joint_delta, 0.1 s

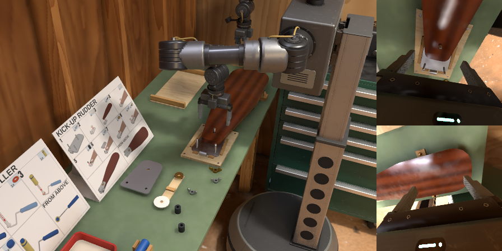R joints 101 48 -110 137 -77 -3 -2, 378 -298 203, 1 1 -100, -2 -100 -1, 110. L joints 89 23 -116 134 -71 -18 -72, 344 178 118, 0 1 -100, -100 1 0, 110. Torso joints 834. Base. Camera -91 1532 1124, 30 -75 -59, -93 -38 0

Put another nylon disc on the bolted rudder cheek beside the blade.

R500496501499500500502500 L499503500500501499497501 B500500520
